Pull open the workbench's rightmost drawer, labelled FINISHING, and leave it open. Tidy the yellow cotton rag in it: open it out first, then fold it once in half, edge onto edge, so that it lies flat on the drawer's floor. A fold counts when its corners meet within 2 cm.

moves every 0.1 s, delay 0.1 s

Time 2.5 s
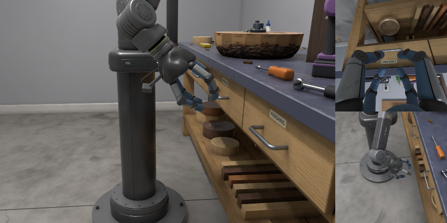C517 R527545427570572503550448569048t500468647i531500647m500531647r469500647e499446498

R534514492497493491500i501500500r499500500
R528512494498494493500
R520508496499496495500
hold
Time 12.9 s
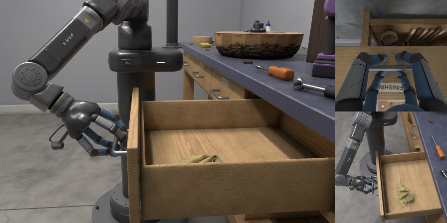C517 R469570417576564507539446574030t500477646i523500646m500523646r476500646e459483482

hold
R486491498t500496500i503500500m500504500r497500500
R473482496t500491500i509500500m500509500r491500500
R465472495t500486500i514500500m500514500r486500500
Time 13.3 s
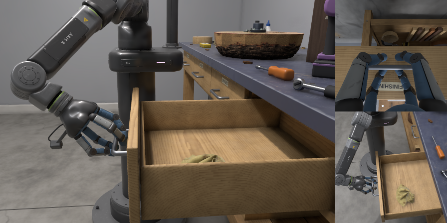C517 R467569417577564507539446574033t500475646i524500646m500525646r475500646e458483482

R468469495t500483500i517500500m500517500r483500500
R472468496t500483500i519500500m500518500r482500500
R476470497t500483500i519500500m500519500r482500500
R481474498t500483500i519500500m500519500r481500500
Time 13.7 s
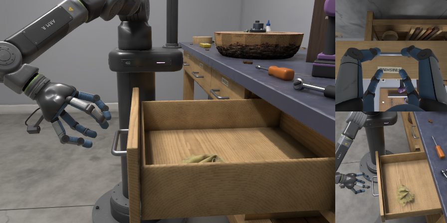C517 R455557416576564507539446575079t500452646i547500647m500547647r453500647e450480483

R485479498t500482500i519500500m500519500r481500500
R491487499t500482500i519500500m500519500r481500500
Rt500482500i518500500m500519500r482500500
Rt500482500i518500500m500518500r482500500
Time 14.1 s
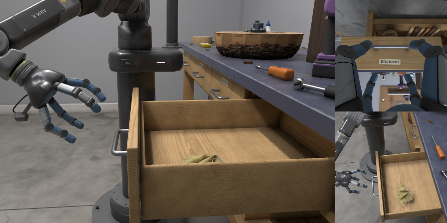C517 R451551415576564507539446574119t500432647i567500647m500567647r433500647e448478483

Rt500485500i516500499m500516499r484500499
Rt500492500
Rt500496500i504500500
Rt500498499i502500500
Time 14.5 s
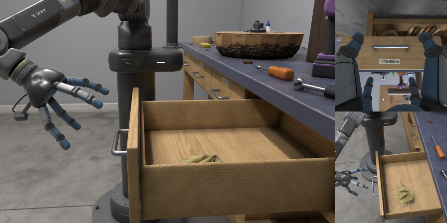C517 R451551415576564507539446574150t500414647i586500646m500586646r414500646e448478484

Rt500499500i506500498r494500498
Ri514500493r484500492
Rt500501500i518500490r480500489
Rt500501500i518500489r483500490
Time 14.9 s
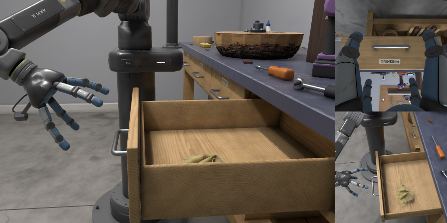C517 R451551415577564507539446574150t500413647i598500641m500586646r400500640e448478484

Ri515500489r487500491
Ri510500492r491500493
Ri506500495
hold
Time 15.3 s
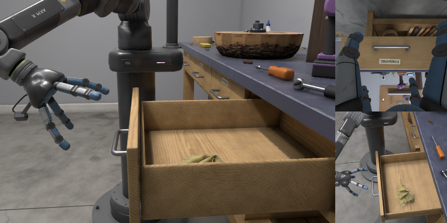C517 R451551415577564507539446574150t500414647i613500630m500586646r387500631e448478484

R501497500500500502500t500504500m500495500
R504487500500501506500t500509500m500489500
R508474500500502510500t500512500m500487500
R513461501499502515500t500510500m500488500
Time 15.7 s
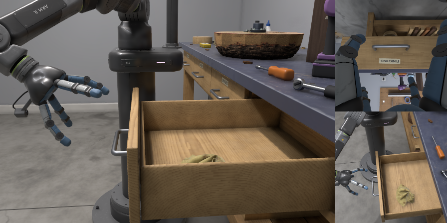C517 R451549415574567506542447574141t500421647i615500629m500578647r386500629e450476483

R518456503499503518500t500508500m500488500
R531456505499503520500t500505500m500488500
R543463506499504520500t500505500m500488500
R555473507499503518500t500506500m500488500
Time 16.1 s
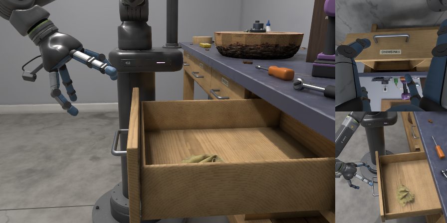C517 R461533416555583503557460572113t500432647i615500629m500561646r386500629e473452488

R560483509500503517500t500508500m500488500
R564490510500502516500t500508500m500488500
R565495512500502515500t500509500m500490500
R565500513499503515500t500508500m500495500
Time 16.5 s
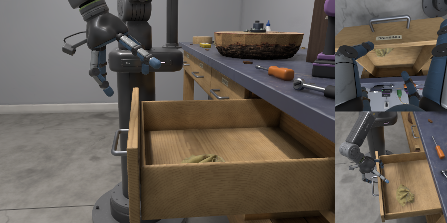C517 R483528418538593502566472570090t500442647i615500629m500548647r386500629e494443498

R564505514499503515500t500508500m500496500
R565507515499503515500t500508500
R563510515499502515500t500501500m500497500
R561516515499502514500t500508498i497500503m500486497r502500501e542518526
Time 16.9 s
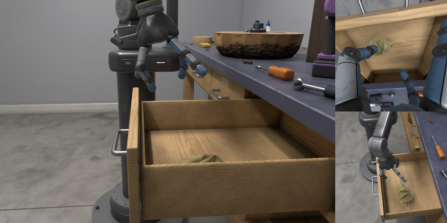C517 R503530422522598501572483567078t500451647i615500629m500544647r386500629e507442506

R554527513500502513500t500504500i499500500m501500500r500500499
R539542510500502510500t500505500m500503500r499500499
R524553507500501507500i501500499
R513557505500501505500t500501500i502500498
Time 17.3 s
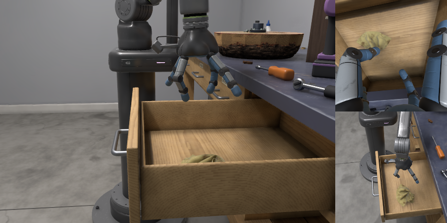C517 R520541426507600501575494565070t500456646i611500632m500542646r386500629e520450512

R510554504499501504500
R507548503499501503500i504500496
R506542502499501503500i504500496
R504534501
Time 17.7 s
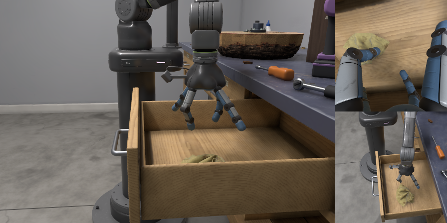C517 R523562427501600500576499565072t500456646i611500633m500544646r385500629e525463511

R504527502500500502500
R502515501
hold
hold
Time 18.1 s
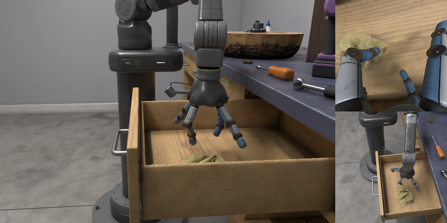C517 R524569427500600500576500564072t500456646i611500633m500544646r385500629e526467510

R500500500
hold
R500503500501500499500
R499512500502500497500
R499521500504500495500
R500524500504500495500
